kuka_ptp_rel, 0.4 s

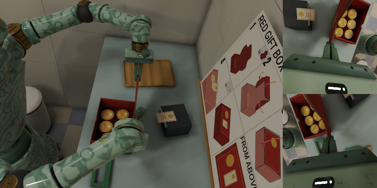R joints 119 28 -85 64 -100 106 -81, 657 -135 181, 2 41 -91, 100 -7 0, 3. L joints 124 32 -94 67 -92 100 -79, 653 158 186, 5 -41 -91, -99 -11 -1, 3. Torso joints 166. Base. Camera 660 -527 919, 2 63 -77, 99 9 9

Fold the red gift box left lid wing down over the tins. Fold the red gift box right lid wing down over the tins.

R: PTP_REL {A1 0.47, A2 3.86, A3 0.97, A4 12.92, A5 -5.58, A6 -4.14, A7 27.82}
R: GRIP(4.3)
L: PTP_REL {A1 1.80, A2 2.97, A3 0.01, A4 11.82, A5 -5.70, A6 -4.87, A7 28.45}
L: GRIP(5.8)
